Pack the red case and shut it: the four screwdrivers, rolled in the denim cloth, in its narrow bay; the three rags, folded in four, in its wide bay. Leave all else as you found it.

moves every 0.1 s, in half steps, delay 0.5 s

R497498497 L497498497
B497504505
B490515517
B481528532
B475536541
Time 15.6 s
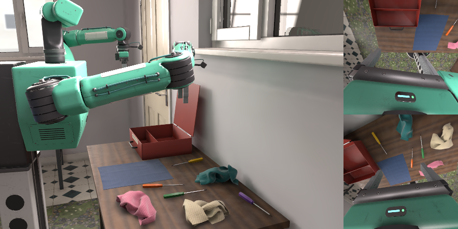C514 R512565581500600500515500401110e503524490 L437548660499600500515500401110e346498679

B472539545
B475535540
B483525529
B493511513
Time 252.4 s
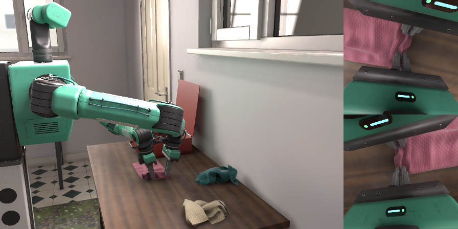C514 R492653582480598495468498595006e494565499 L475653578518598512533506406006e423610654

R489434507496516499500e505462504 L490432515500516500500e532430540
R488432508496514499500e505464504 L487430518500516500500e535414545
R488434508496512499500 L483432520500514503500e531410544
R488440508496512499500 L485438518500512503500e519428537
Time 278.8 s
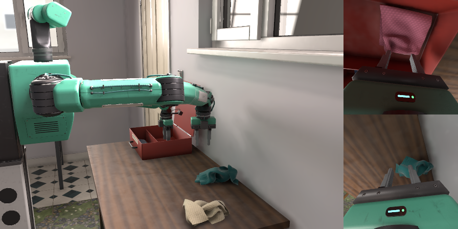C514 R536621591500600500600500501042e496543510 L491639669501600499526499403056e402578700

R501508493500536500500e500504506 L477462478484526484500
R502508494500536500500e499506507 L475464474483526486500
R504510493500536500500e498506506 L473466470482528485500
R504510493501536498500 L470468464482528485497
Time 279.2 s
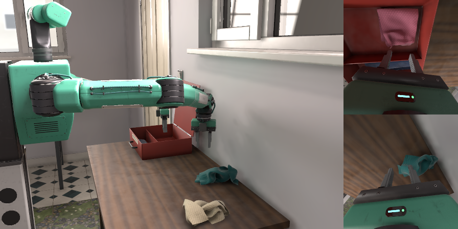C514 R537623590500600500597500475042e496544509 L488625668503600493508493401050e399573704

R502510494500538500500 L467470462482526485500
R504510493502538501500 L465472460483528483500
R504510493502538501500 L465476460483528483500
R503510490500538500500 L465480458482528485497e469500508
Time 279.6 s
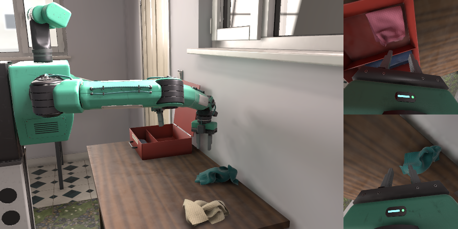C514 R537626589500600499586500449042e496545509 L484616663511598481486482403047e391573708

R503510490500536500500 L467484459482528485500
R505510491500538500500 L467486462483526483500
R506510490500538500500e499504507 L470490461483522480500
R503510490501536498500 L473494461481518476497
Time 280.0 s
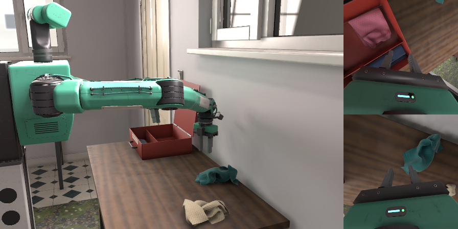C514 R538628588500600500568500426042e496546509 L477610655517592465463473411044e382573711

R503510490501536498500 L473496464482516475500
R503512490500536500500 L473494464482514475500
R506512490500536500500 L474496462481512473500
R505514491500536500500 L476498464481512473497
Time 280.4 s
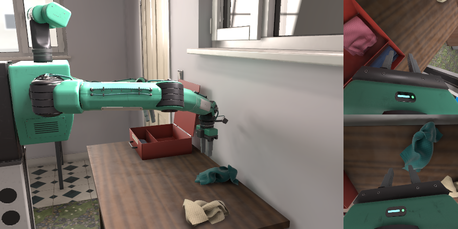C514 R540631586500600500543500410042e496547509 L470606647519584449442468425041e374573712

R503514490500536500500 L476500464481512476500
R502516491500534500500e499508510 L476502464481512476500
R502516491500532500500e499508510 L476502464482512475500
R501516493500532500500e498510506 L476504464484512476500
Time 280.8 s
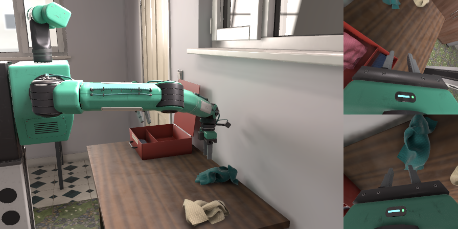C514 R541634585500600500516500401042e496548509 L464606639527571435427471439038e364576713

R500520494500530500500 L478506463484512476500
R500522494500526500500 L478506463482510477496
R500528494500522500500 L477508465484510479500
R500530494501522498500 L477510468485510477500
